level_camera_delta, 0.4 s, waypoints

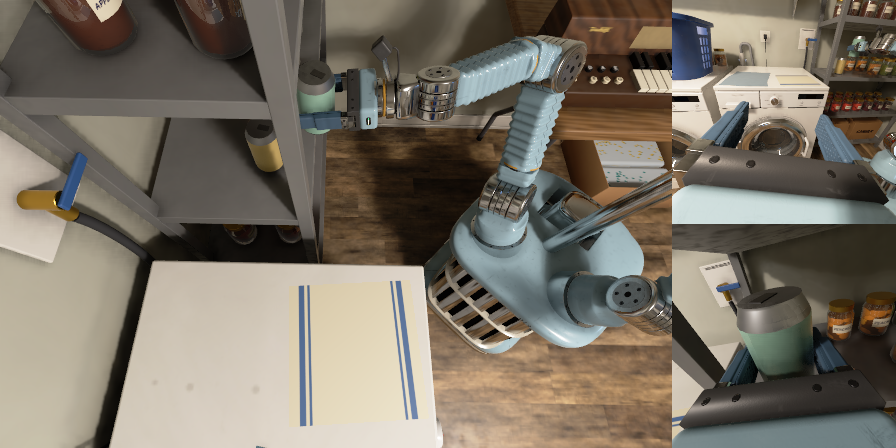R -47 458 415, -99 12 1, 1 1 100, 68. L 620 536 -157, -99 7 15, 16 13 98, 94. Camera 645, 1 93 37, 100 -1 0

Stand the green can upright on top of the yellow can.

R447500499500501500498 L500500500
